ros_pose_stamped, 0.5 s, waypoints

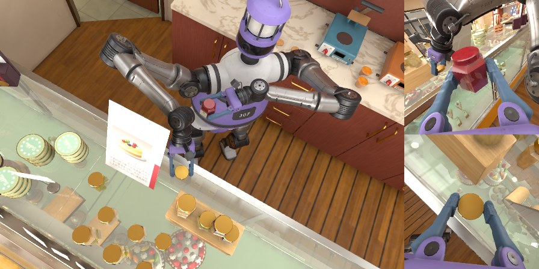R 419 -384 1266, 63 -14 -76, -21 -98 0, 49. L 232 -241 1332, 11 -99 -10, -99 -11 0, 55. Camera 663 -476 2248, -34 19 -92, 27 96 10
right_pose: {position: {x: 0.4193, y: -0.3840, z: 1.2660}, orientation: {x: 0.934, y: -0.097, z: 0.341, w: 0.038}}
right_gripper: {position: 0.0494}
left_pose: {position: {x: 0.2315, y: -0.2407, z: 1.3324}, orientation: {x: 0.554, y: -0.495, z: 0.498, w: 0.447}}
left_gripper: {position: 0.0546}

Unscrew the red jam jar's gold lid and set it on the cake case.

right_pose: {position: {x: 0.4190, y: -0.3838, z: 1.2229}, orientation: {x: 0.933, y: -0.102, z: 0.342, w: 0.041}}
right_gripper: {position: 0.0399}
left_pose: {position: {x: 0.2310, y: -0.2399, z: 1.3335}, orientation: {x: 0.554, y: -0.495, z: 0.499, w: 0.447}}
left_gripper: {position: 0.0447}
